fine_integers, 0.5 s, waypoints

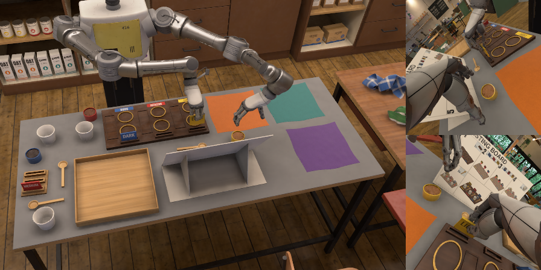R 564 286 933, 6 0 -100, 100 -1 6, 1, tips 17 41 134, 26 58 136, 7 59 135, -11 46 60. L 665 493 974, 0 0 -100, 1 100 0, 104, tips 9 10 133, 25 -112 135, 6 -113 135, -11 -113 131. Base. Camera 1811 -68 2231, -64 20 -74, 26 97 3
56445,28555,93273,22071,21787,621,138,1698,4101,13406,2599,5848,13587,681,5869,13480,-1073,4633,6004,66490,49315,97388,86,31407,2,10370,877,992,13309,2489,-11246,13485,650,-11256,13531,-1135,-11319,13131,0,0,0

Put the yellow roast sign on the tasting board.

56446,28652,90512,21976,21884,600,0,1503,5412,12976,2435,5166,13345,676,5342,13281,-1069,4589,6018,66477,49343,97353,84,31411,-11,10370,877,990,13309,2492,-11246,13485,654,-11256,13531,-1135,-11319,13131,5,21,3
